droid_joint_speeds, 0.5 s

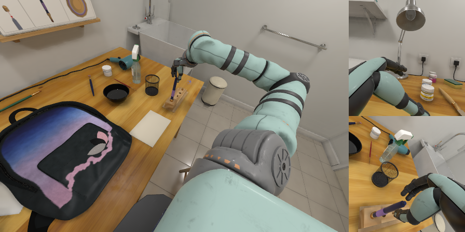R joints -41 86 58 121 91 -85 80, 390 -521 204, 0 0 -100, 83 -55 0, 28, tips 12 20 104, 20 60 105, 5 60 105. L joints -48 52 24 124 46 16 58, 341 449 119, 74 -52 -43, -67 -62 -41, 81, tips 13 10 103, 18 -89 104, 3 -89 105. Torso joints 171. Base. Head -55 43. Camera 150 -68 533, 26 -60 -76, -80 -57 18

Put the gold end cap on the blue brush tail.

[0.50, -0.08, -0.30, -0.98, 1.00, 0.17, -2.48, 0.64, 0.000, 0.000, 0.000, 0.000, 0.000, 0.000, 0.000, 0.000, 0.000, 0.00, 0.00, 0.00, 0.00, 0.00, 0.00, 0.00, 0.00, 0.000, 0.000, 0.000, 0.000, 0.000, 0.000, 0.000, 0.000, 0.000, 0.000, 0.000, 0.000, 0.000, 0.00, 0.00]
